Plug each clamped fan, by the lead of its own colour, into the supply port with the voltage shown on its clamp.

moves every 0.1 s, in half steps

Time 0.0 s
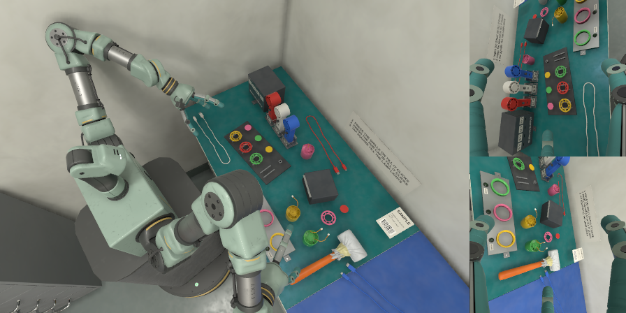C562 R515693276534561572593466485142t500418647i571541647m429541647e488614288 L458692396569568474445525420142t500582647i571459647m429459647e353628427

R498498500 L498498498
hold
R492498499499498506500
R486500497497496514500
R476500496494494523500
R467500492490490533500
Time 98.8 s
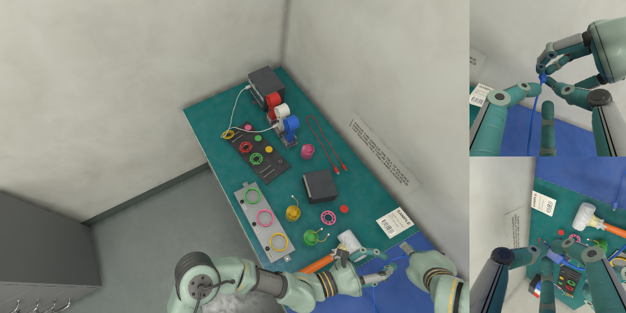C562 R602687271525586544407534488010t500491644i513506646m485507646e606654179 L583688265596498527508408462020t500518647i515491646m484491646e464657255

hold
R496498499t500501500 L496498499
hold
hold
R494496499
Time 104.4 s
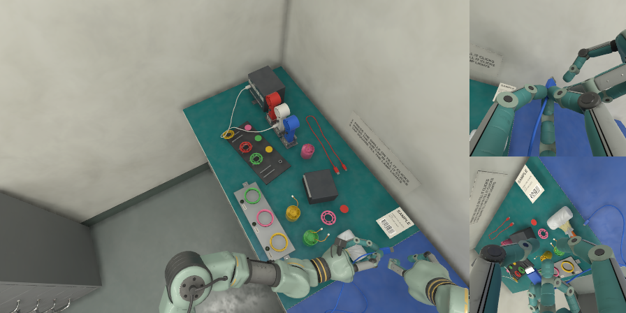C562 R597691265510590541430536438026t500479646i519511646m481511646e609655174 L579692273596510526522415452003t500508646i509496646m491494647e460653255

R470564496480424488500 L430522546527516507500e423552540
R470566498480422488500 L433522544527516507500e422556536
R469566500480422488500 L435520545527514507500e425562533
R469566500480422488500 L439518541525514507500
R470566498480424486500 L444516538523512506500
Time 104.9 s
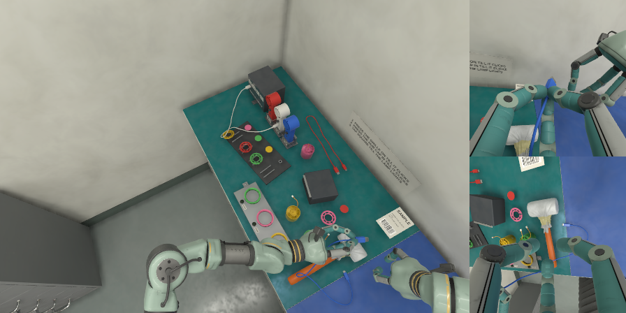C562 R590706265497596528482528406026t500479646i519511646m481511646e609659179 L565697283598511517520428433003t500508646i509496646m491495647e444663262

R470566498480424486500 L449514533521512506500
R470564498480424486500 L456514528517510505500
R468566498478422488500 L461510523516508503500
R469566500478422488500 L470508519512506502500
R469566500480422488500 L475506514510504502500
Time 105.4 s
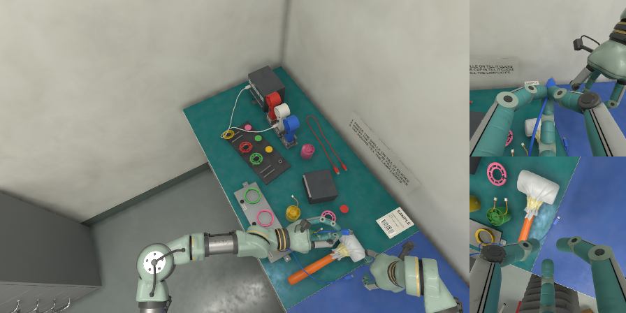C562 R584721264496599511536512408026t500479646i519511646m481511646e604663187 L558700289598512512517437424003t500508646i509496646m491495647e432679265

R470570498480426488500 L482502507
R472574499482432488500
R478586496487450491500
R486594497493468495500
R494590497
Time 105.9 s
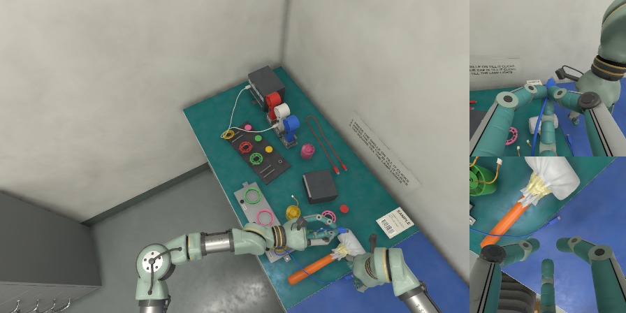C562 R580738264500600500569500428026t500479646i519511646m481511646e599669196 L556700290598513512517438423003t500508646i509496646m491495647e429686266

R498574498
R498546498
R498520498500500500500
L499496494
hold
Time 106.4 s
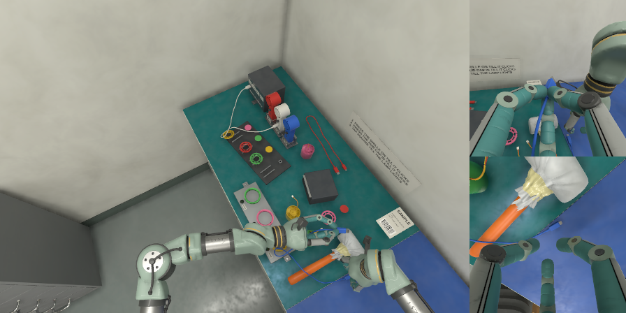C562 R580746264500600500570500429026t500479646i519511646m481511646e599674197 L556700290599513512517438423003t500508646i509496646m491495647e429686266

hold
hold
hold
hold
R501498496 L502496490
hold
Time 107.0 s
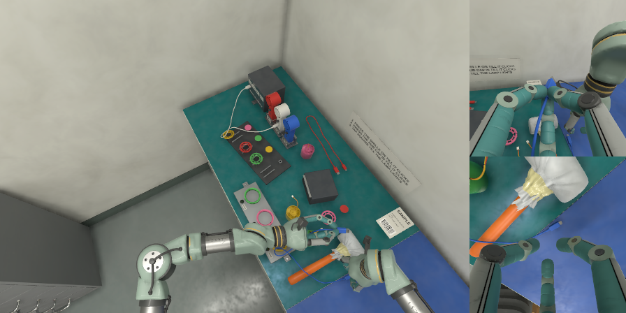C562 R580746264500600500570500429026t500479646i519511646m481511646e599674197 L556700290599513512517438423003t500508646i509496646m491494647e430686266

L502496490502500500500
hold
hold
hold
R505516497500498500500
R513538494
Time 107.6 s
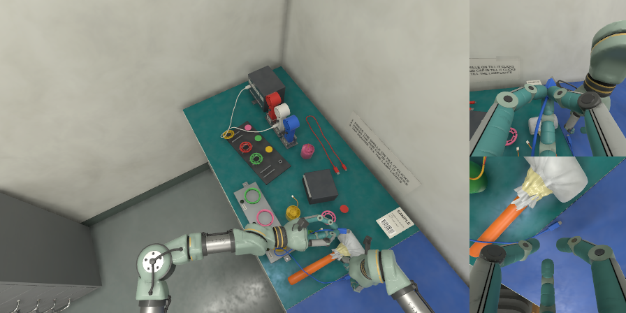C562 R580746264500600500570500429026t500479646i519511646m481511646e599675197 L556700290598513512517439423003t500508646i509496646m491494647e430684266

R524564490500496500500
R529578489500496500500
R526578491500496500500
R518570493500496500500
R509560494
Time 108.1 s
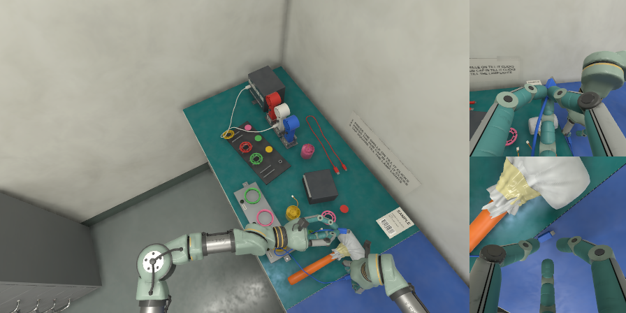C562 R585761263500600499572500431026t500479646i519511646m481511646e601684196 L556700290598513512517439423003t500508646i509496646m491495647e430684266

R505554495
R501548496
R500540498
R498526498
hold
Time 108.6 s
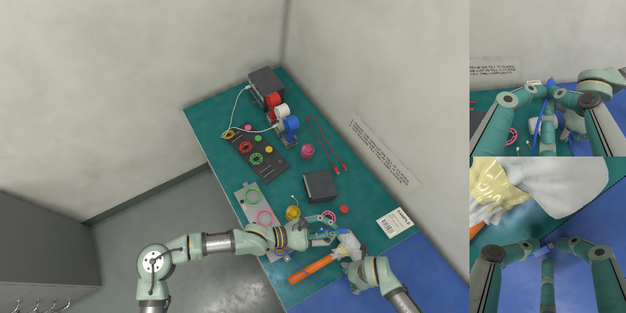C562 R586771262500600499573500431026t500479646i519511646m481511646e601690197 L556700290598513512517439423003t500508646i509496646m491495647e430684266

hold
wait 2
R498498498
R498502498
R498504498
hold
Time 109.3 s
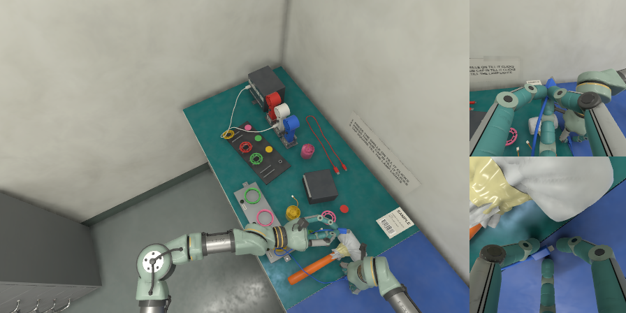C562 R586772263500600499573500431026t500479646i519511646m481511646e601691197 L556700290598513512517439423003t500508646i509496646m491495647e430684266

R498502498t500504500i497498500m504498500
hold
R498500498
Rt500505500i497498500m504497500
Ri497498500m504498500
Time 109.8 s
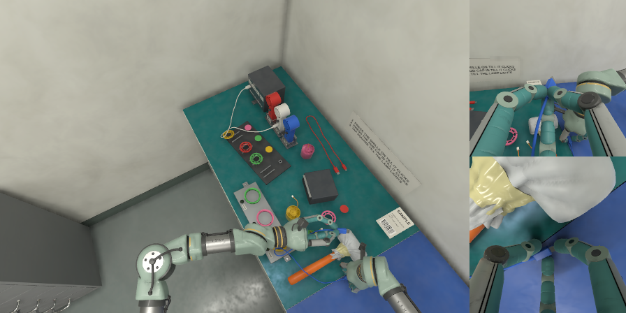C562 R586772263500600500573500431018t500483647i515509646m486508647e600691197 L556700290598513512517439423003t500508646i509496646m491494647e430685266

Rt500505500i497498500m504498500
Rt500506500i496498501m504497500
Ri499499501m500499500
R501500494t500504498i497498498m504497498
Rt500506496i493496495m509495495
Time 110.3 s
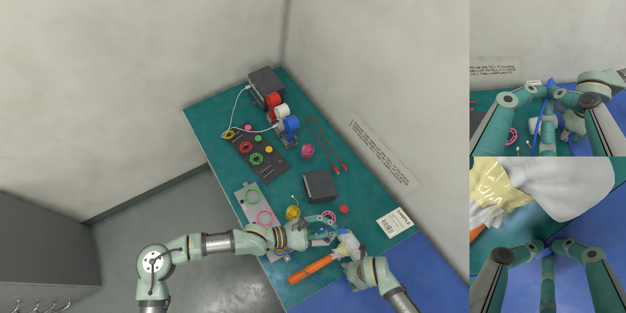C562 R586772263500600500573500431013t500485647i513507646m488507647e600690197 L556700290598513512517439423003t500508646i509496646m491495647e430685266

Rt500508495i491495494m511493493
Ri493497496m509494494
Rt500509496i494497498m509493495
hold
hold
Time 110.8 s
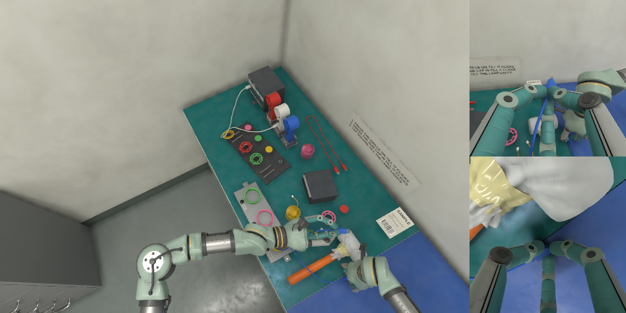C562 R586772263500600500573500431009t500486646i510506645m490507646e601690197 L556700290598513512517439423003t500508646i509496646m491494647e430684266

hold
hold
R499492496m508492495 L496492491498498500500
R499484496 L490486490494498501500
R501472496 L482476488491498502500
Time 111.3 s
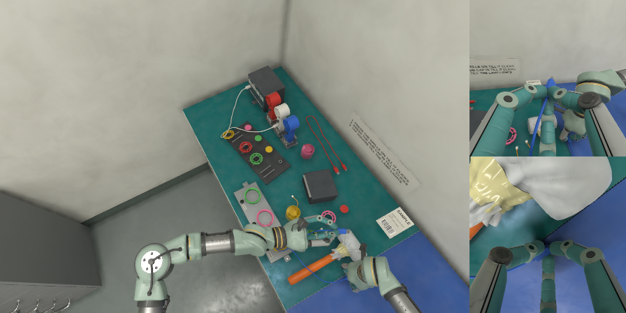C562 R586771262500600499573500431009t500486646i510506645m489507646e601690197 L556699290598513512518437424003t500508646i509496646m491494647e430682266

R498460498t500506498i497500499m505493497 L476470489487498504500
R498442500 L470462486485496503500
R496424501502498500500t500506497i498499499m506492496 L464456485481496503500
R492400511506494499500 L459448482479494504500
R486382522513488498500 L452442483475494505500
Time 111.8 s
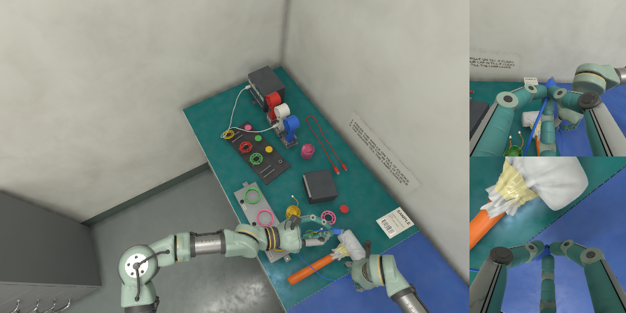C562 R586757264500600501574501432010t500486647i510506645m489507647e602683196 L549692288598517513521429433003t500508646i509496646m491494647e425670264

R474370540521480498500 L446436482472494507500
R466368553529474497500 L445432481470494507500
R457368563533468496500 L443430481468492506500
R457368567536466495500 L443430481468492506500
R456368569536466495500 L445430481470492507500
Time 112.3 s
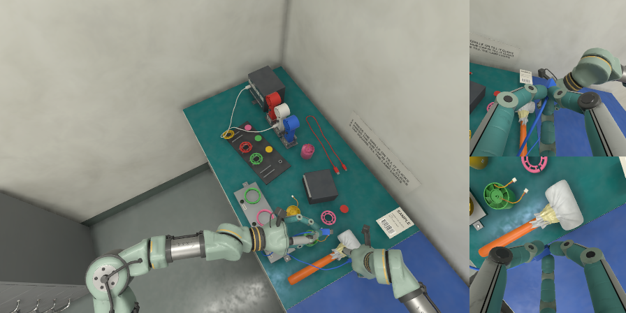C562 R578731276500598522586511450010t500486647i510506645m489507647e600670195 L538679285596524514528417451003t500508646i509496646m491494647e415656258

R459368567535466497500i499500499m507492495 L446434482471494505500
R459368567535468497500 L450438482473494505500
R461372566535468497500 L454446485477496504500
R464380562533470496500 L462452487481496505500
R470396553529474497500 L468460488483496503500
